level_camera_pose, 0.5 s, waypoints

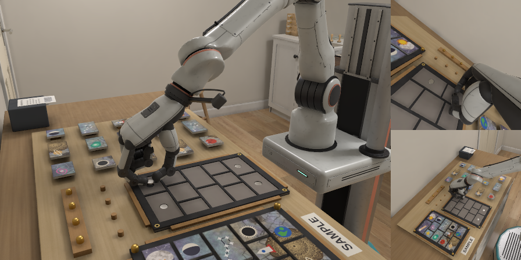R -102 417 684, -1 100 0, -91 0 -42, 0, tips 24 52 155, 26 82 156, 9 63 96, -14 59 86, -31 57 78. Base. Camera 442, 0 39 92, 100 0 0
R474604421499600500409500458000t500500500i500500500m500500500r500500500l500500500 B500500500

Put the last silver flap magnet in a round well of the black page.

R474605421500600500409500458000t500503499i500497499
